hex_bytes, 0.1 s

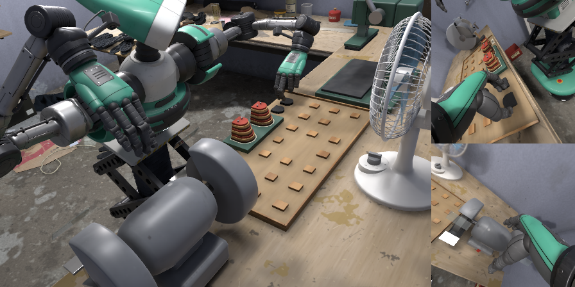R -196 347 557, -1 100 0, 79 1 -62, 96, tips 15 -12 123, 21 106 124, 4 106 125, -13 107 122, -28 104 102. L 175 586 1112, -2 100 -1, 62 2 79, 46, tips 15 -16 125, 24 -77 126, 6 -77 126, -10 -40 66, -22 -39 59. Base. Camera 637, -6 57 82, 99 11 0

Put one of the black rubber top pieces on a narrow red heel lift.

8008008008008008000008008008008008008008008008008008008008008008007FD80384A80180280E853800800800800800800800800800800800800800800800800800800
